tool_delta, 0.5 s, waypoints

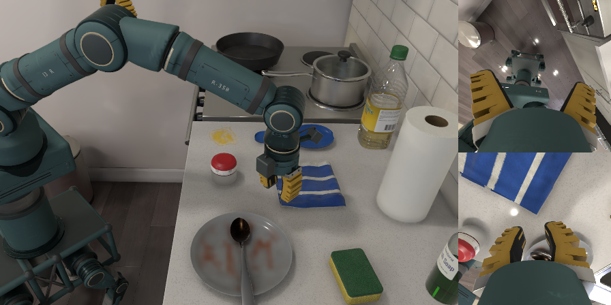R 112 557 588, 4 100 3, 65 -1 -76, 33. L -317 373 1111, 0 100 0, 70 0 -72, 87. Camera 1538, 1 62 78, 100 -1 0

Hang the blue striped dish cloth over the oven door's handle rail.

R572475508498500551498 L500500500500500500501
